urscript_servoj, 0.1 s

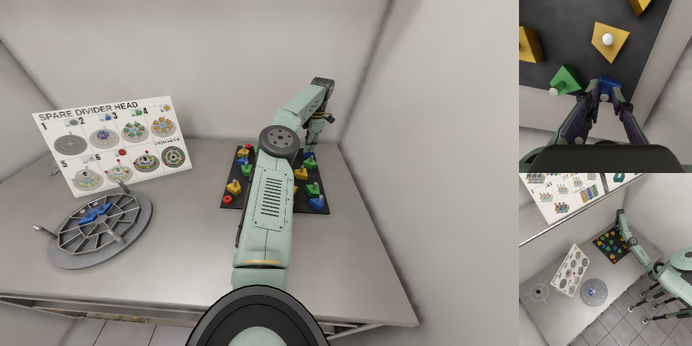R joints 3 102 97 34 77 96 46, 884 -236 62, 0 0 -100, 99 13 0, 20. Torso joints 593. Base. Camera 239 -2 508, 73 -2 -68, -2 -100 0
servoj([0.0446, 1.7814, 1.6952, 0.5994, 1.3526, 1.6760, 0.7968])
rq_move(212)
set_torso([0.593])
set_base([0.000, 0.000, 0.0000])

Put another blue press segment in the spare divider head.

servoj([0.0378, 1.7772, 1.6953, 0.6129, 1.3533, 1.6683, 0.7906])
